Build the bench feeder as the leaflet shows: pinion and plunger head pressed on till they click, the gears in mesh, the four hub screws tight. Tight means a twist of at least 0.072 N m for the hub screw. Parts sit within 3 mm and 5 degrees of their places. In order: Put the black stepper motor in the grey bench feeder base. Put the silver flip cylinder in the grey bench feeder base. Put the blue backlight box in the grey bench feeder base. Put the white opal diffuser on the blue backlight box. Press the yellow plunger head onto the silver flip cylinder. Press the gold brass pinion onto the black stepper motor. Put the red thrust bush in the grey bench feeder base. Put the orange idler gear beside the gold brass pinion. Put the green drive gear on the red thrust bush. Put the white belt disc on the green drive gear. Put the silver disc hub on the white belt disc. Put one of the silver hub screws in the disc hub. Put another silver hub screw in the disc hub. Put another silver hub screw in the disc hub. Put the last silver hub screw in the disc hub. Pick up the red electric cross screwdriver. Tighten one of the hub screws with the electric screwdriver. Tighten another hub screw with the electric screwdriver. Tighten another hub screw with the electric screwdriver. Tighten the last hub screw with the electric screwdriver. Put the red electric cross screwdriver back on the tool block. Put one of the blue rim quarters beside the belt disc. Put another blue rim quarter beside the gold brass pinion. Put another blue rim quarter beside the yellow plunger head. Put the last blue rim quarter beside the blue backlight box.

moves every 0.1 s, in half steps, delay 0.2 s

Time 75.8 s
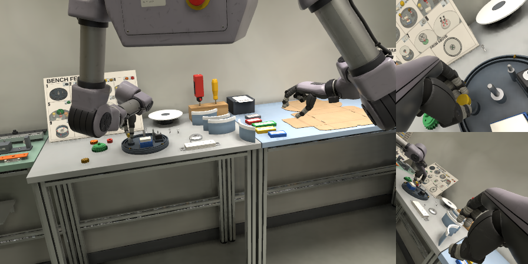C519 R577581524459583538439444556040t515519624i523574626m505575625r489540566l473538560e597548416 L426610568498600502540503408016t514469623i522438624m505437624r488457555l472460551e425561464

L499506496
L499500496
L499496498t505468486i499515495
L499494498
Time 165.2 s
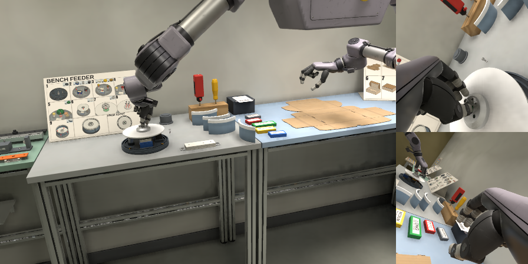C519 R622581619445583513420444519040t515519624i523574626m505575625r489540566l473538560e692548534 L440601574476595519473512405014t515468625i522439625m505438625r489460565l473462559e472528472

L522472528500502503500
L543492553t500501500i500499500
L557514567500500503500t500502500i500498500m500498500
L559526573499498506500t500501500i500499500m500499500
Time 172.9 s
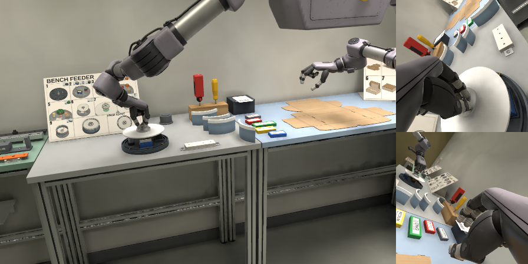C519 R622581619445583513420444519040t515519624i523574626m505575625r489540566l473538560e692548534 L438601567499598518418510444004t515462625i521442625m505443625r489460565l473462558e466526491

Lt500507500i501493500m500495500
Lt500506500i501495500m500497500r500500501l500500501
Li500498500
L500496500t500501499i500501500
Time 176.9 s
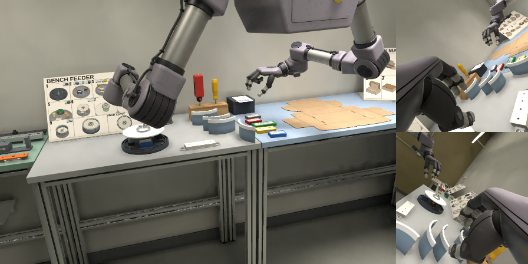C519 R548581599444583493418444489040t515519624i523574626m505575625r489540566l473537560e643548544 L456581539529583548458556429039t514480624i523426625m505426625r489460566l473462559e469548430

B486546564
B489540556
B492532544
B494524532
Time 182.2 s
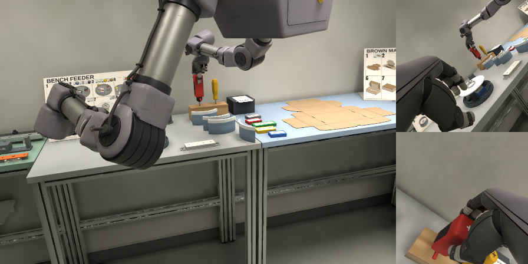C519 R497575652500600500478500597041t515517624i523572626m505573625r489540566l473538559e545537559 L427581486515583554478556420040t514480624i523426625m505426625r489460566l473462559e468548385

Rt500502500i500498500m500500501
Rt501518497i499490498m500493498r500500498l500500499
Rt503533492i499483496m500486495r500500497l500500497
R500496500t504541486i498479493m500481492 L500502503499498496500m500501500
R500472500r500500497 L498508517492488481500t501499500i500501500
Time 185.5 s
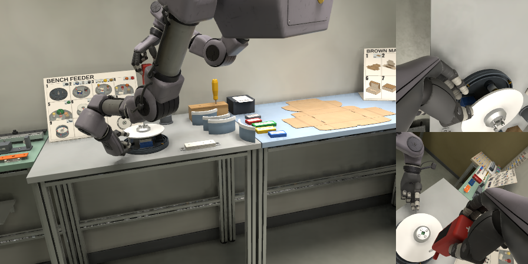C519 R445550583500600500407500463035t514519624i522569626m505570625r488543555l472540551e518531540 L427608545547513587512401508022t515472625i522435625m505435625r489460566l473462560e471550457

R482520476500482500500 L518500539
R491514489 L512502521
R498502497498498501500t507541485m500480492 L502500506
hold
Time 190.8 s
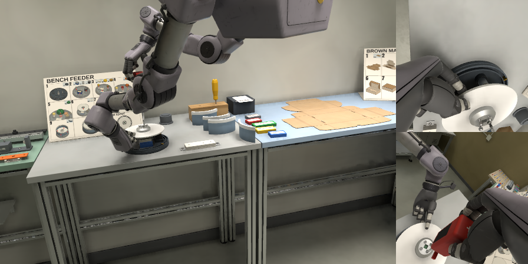C519 R440556574499600500417500445035t515519624i522569626m505569625r488543555l472540551e513529536 L430609555545512589506401511000t514460625i521446625m505446626r488458556l472461551e469544466

hold
hold
hold
Lt504478491r500499499l500499500
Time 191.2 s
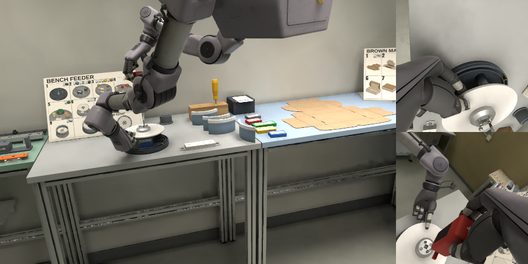C519 R440556574499600500417500445035t513519624i522569626m505570625r488543555l472540551e513529536 L430609555545512589506401511000t514460625i521446625m505446626r488458556l472461551e469544466

Rt507541485i498478493m500479491
hold
hold
hold
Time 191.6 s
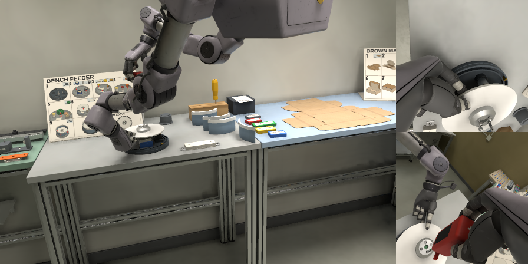C519 R440556574499600500417499445035t511519624i522569626m505570625r488543555l472540551e513529536 L430608555545512589506401511000t515460625i521446625m505446626r488457555l472460551e469544466

Rt510541485
L503502498
hold
Rt512541485
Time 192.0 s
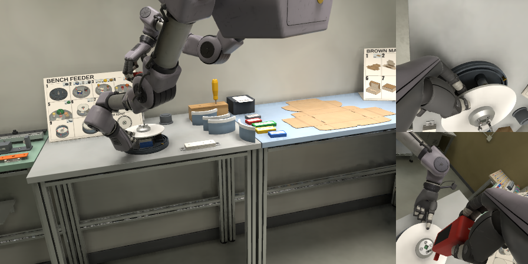C519 R440556574499600500417499444035t510519624i522569626m505571625r488543555l472540551e513529537 L430608555545512589506401511000t515460625i521446625m505446626r488457555l472460551e469543466

hold
hold
R504502499
R504498499
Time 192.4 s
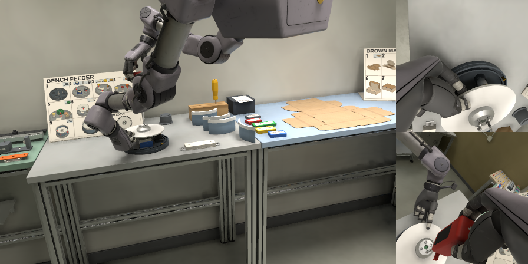C519 R440556574499600500417499444035t511519624i522569626m505571625r488543555l472540551e513529537 L430608555544512589506401511000t515460625i521446625m505446626r488457555l472460551e469543466

R503498500500496500500t512541485
R500498500500484500500
R501498502500476500500
R501498502500476500500
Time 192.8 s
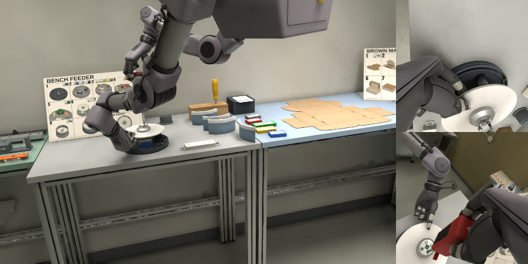C519 R440556574500600500418499443036t514519624i522569626m505570625r488543555l472540551e513528537 L430608555545512589506401511000t515460625i521446625m505446626r488457555l472460551e469543466

R501494502502484499500
R500490500
R499484498t503542484
R498478497500504500500
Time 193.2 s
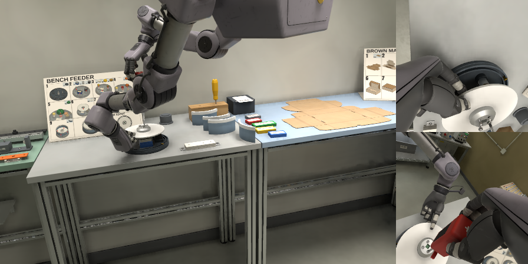C519 R440556574500600500429500430035t519518624i522569626m505568625r488543555l472540551e511524540 L431609555545512589506401511000t515460625i521446625m505446626r488457555l472460551e469544466

R495480486500514500500
R491492472500522497500t502542485m500482492
R490500467499524496500
R491500472500522497500
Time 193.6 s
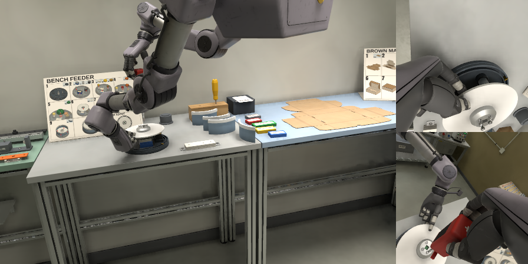C519 R440552573500600500426500433035t519518624i522569626m505568625r488543555l472540551e511525539 L431609555545512589505401511000t515460625i521446625m505446626r488457555l472460551e469544466

R495500484502514499500
R497498492t502542485
hold
hold
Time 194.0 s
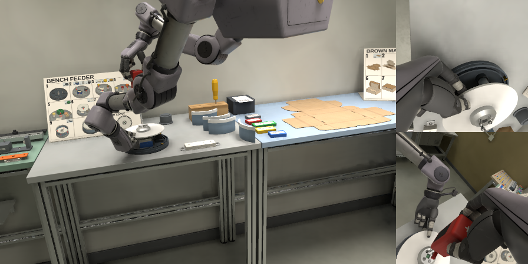C519 R438553567502600500417502445035t518518624i522569626m505568625r488543555l472540551e510528531 L431609555545512589505401511000t515460625i521446625m505446626r488457555l472460551e469544466

hold
R502502499
R502502496
R502504496
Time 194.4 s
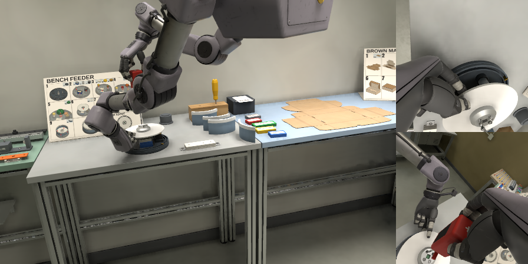C519 R438552567502600500416502445035t517518624i522569626m505569625r488543555l472540551e510528531 L431609555545512589505401511000t515460625i521446625m505446626r488457555l472460551e469544466

R500506500t502542485
R498504501
R497500500
R494498499
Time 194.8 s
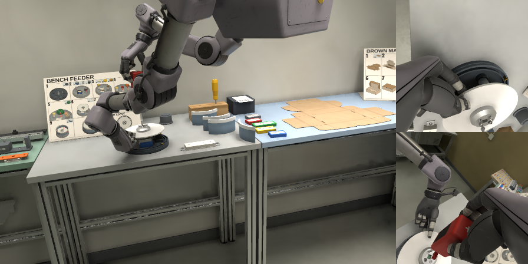C519 R438554567502600500416502445035t516518624i522569626m505569625r488543555l472540551e511529530 L431609555545512589505401511000t515460625i521446625m505446626r488457555l472460551e469544466

R492498499
hold
hold
R503500500
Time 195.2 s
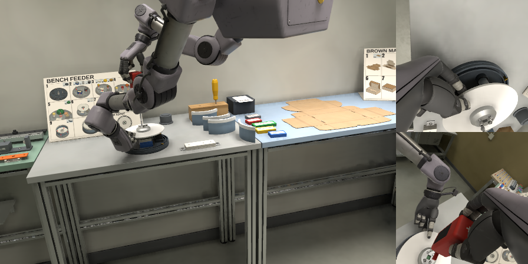C519 R437554566502600500417502445035t514519624i522569626m505569625r488543555l472540551e510528530 L431609555545512589505401511000t515460625i521446625m505446626r488457555l472460551e469544466

R506498501
R504496502
R501492502
hold
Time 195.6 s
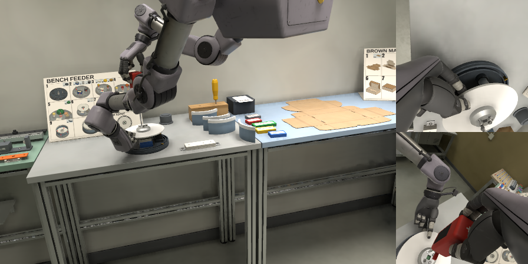C519 R438554566502600500416502445035t514519624i522569626m505569625r488543555l472540551e510529530 L431609555545512589505401511000t515460625i521446625m505446626r488457555l472460551e469544466

hold
hold
hold
R500500500
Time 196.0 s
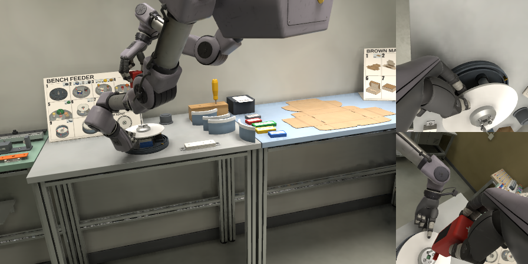C519 R438553567502600500416502445035t514519624i522569626m505569625r488543555l472540551e510529530 L431609555545512589505401511000t515460625i521446625m505446626r488457555l472460551e469544466

R499504498t506541485m500480491
R500504497
R499500496
R498498494
R495498494
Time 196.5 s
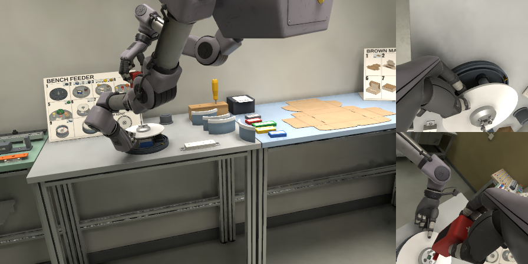C519 R438554566502600500416502445035t515519624i522569626m505569625r488543555l472540551e510529530 L431609555545512589505401511000t515460625i521446625m505446626r488457555l472460551e469544466

hold
hold
R501498502
R502498503498500501500 Lt503479491i499511495m500513493
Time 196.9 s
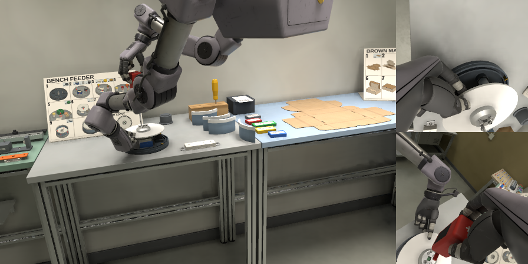C519 R438554565502600500416502445035t515519624i522569626m505569625r488543555l472540551e510529529 L431609555545512589505401511000t515460625i521446625m505446626r488457555l472460551e469544466

R502500503
hold
hold
hold
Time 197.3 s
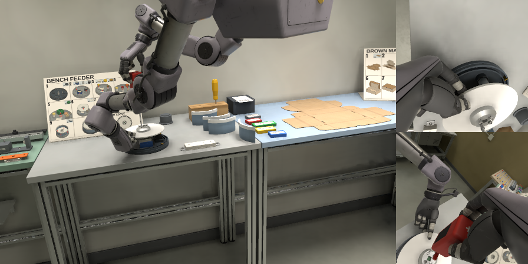C519 R438554566502600500416501445035t515519624i522569626m505569625r488543555l472540551e511529530 L431609555545512589505401511000t515460625i521446625m505447626r488457555l472460551e469544466

R500496503
R501494504
R501498504
R501502502
R500506500
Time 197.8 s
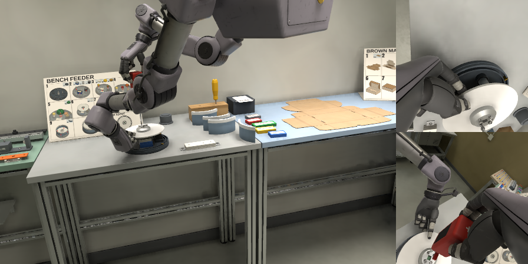C519 R438554566502600500416501445035t515519624i522569626m505569625r488543555l472540551e511529530 L431609555545512589505401511000t515460625i521446625m505447626r488457555l472460551e469544466

R500510500
R500510500
R502514499
R502514499
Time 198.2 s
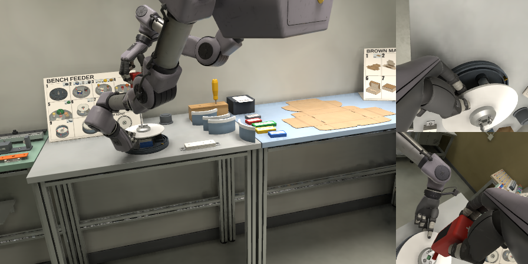C519 R438555567501600500416501445035t515519624i522569626m505569625r488543555l472540551e511529530 L431609555545512589505401511000t515460625i521446625m505446626r488457555l472460551e469544466

hold
R503514498
hold
R503514498
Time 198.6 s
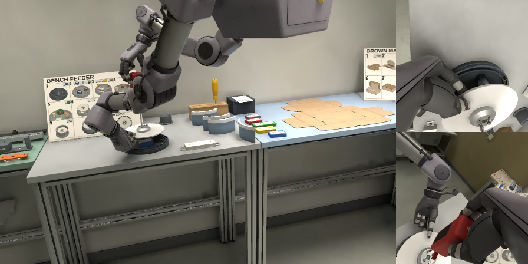C519 R438555567501600500416501445035t515518624i522569626m505569625r488543555l472540551e511529530 L430609555545512589506401511000t515460625i521446625m505446626r488457555l472460551e469544466

hold
R503514498
hold
hold
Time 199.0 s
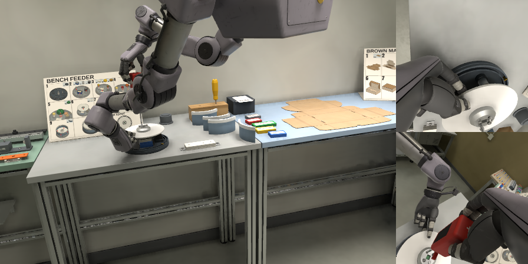C519 R438555567501600500416501445035t515518624i522569626m505569625r488543555l472540551e511529530 L430609555545512589506401511000t515460625i521446625m505446626r488457555l472460551e469544466

R503514498
hold
hold
hold
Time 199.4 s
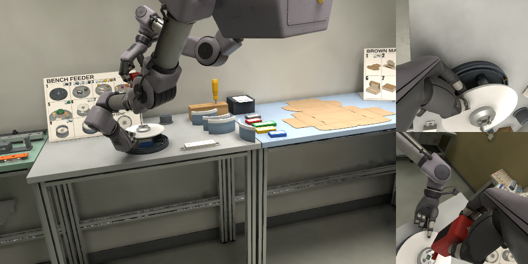C519 R438555567501600500416501445035t515518624i522569626m505569625r488543555l472540551e511529530 L430609555545512589506401511000t515460625i521446625m505446626r488457555l472460551e469544466

hold
hold
hold
hold
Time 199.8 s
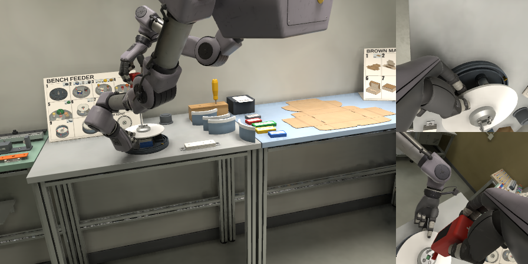C519 R438555567501600500416501445035t515518624i522569626m505569625r488543555l472540551e511529530 L430609555545512589506401511000t515460625i521446625m505446626r488457555l472460551e469544466

hold
hold
hold
hold
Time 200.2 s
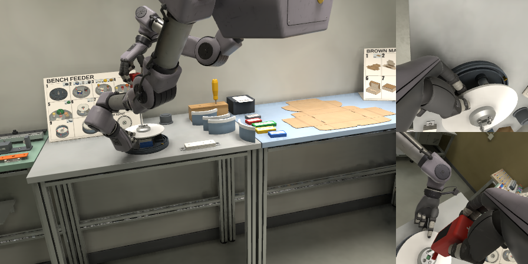C519 R438556567501600500416501445035t515518624i522569626m505569625r488543555l472540551e511529530 L431609555545512589506401511000t515460625i521446625m505446626r488457555l472460551e469544466

hold
hold
R503508498
hold
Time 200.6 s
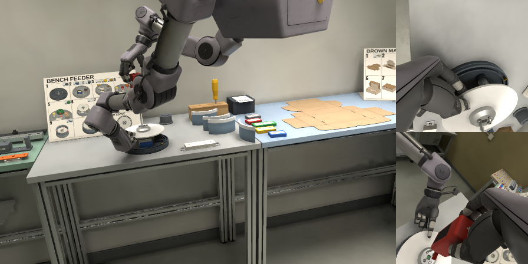C519 R438556567501600500416501445035t515518624i522569626m505569625r488543555l472540551e511530530 L431609555545512589506401511000t515460625i521446625m505446626r488457555l472460551e469544466

hold
hold
hold
hold
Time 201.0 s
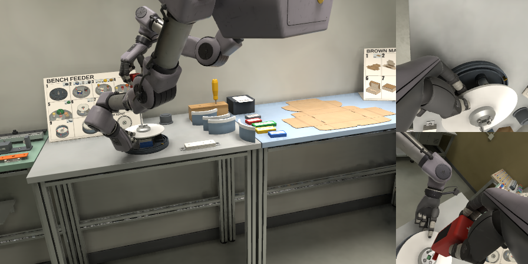C519 R438556566502600500417501445035t514519624i522569626m505569625r488543555l472540551e511530530 L430609555545512589506401511000t515460625i521446625m505446626r488457555l472460551e469544466

hold
hold
Rt510541485
hold
